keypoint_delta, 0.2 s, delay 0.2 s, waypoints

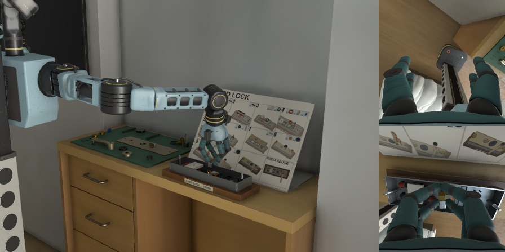R 85 529 1473, 3 98 20, 82 9 -57, 0, tips 19 -9 129, 19 5 128, -19 14 131, -19 -12 131. L -727 356 2018, 0 100 0, 98 0 -18, 112, tips 19 66 131, 19 -66 131, -19 -66 131, -19 66 131. Base. Camera 613, 0 27 96, 100 0 0

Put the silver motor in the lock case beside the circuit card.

R529516450507500501505500499t500501500i500499499m500492497r500509496 L500500501499501498499500500 B500500500
